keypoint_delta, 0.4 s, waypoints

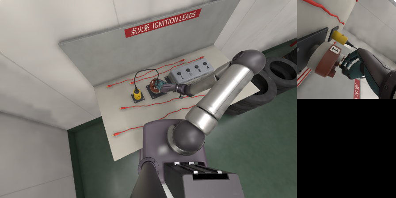R 73 703 476, -56 14 82, -82 0 -57, 10, tips 15 33 124, 24 58 126, 6 58 125, -10 40 64, -22 39 57. Base. Camera 838, 0 90 43, 100 0 0

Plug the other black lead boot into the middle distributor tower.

R498500504512501508487501491t500493500i500508500m500508500r500500502l500500501 B500500500
